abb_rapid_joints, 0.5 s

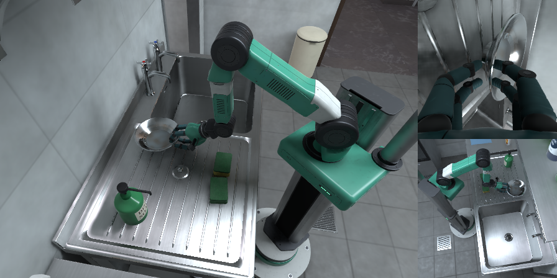R joints 52 54 133 0 -59 0, 393 -424 323, 49 -62 -61, 38 -48 79, 14, tips 18 -15 147, 18 14 147, -18 14 147, -18 -17 147. Torso joints 910. Camera 691 208 1139, -38 -52 -76, -81 58 1
MoveAbsJ [52.1,54.2,132.5,-0.5,-59.2,-0.1], vmax, fine, tool0;
g_MoveTo 13.9;
Set_thumb [18.4,-15.4,146.6];
Set_index [18.4,14.5,147.1];
Set_middle [-18.4,14.4,147.0];
Set_ring [-18.4,-17.1,146.5];
Set_torso [909.6];

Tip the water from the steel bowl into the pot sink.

MoveAbsJ [52.1,58.1,133.9,-0.4,-70.7,-0.3], vmax, fine, tool0;
g_MoveTo 0.4;
Set_thumb [18.4,-5.6,146.6];
Set_index [18.4,9.9,146.4];
Set_middle [-18.4,9.7,146.4];
Set_ring [-18.4,-7.8,146.6];
